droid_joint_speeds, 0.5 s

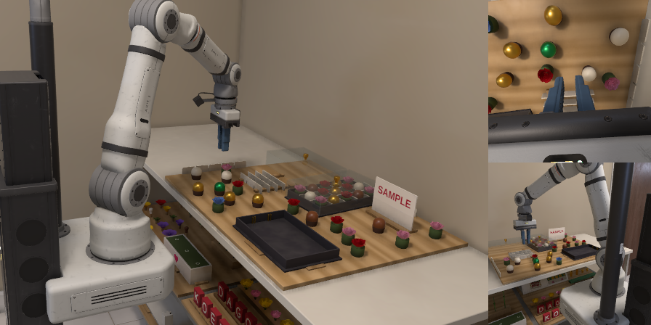R joints -32 12 109 0 59 32, 448 242 932, 0 0 -100, 0 100 0, 16. Torso joints 362. Base. Camera -265 -1177 1404, 46 83 -31, 88 -47 6

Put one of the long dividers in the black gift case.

[-0.37, 0.38, -0.31, 0.00, -0.06, 0.37, 0.86, 0.000, 0.000, 0.000, 0.000]
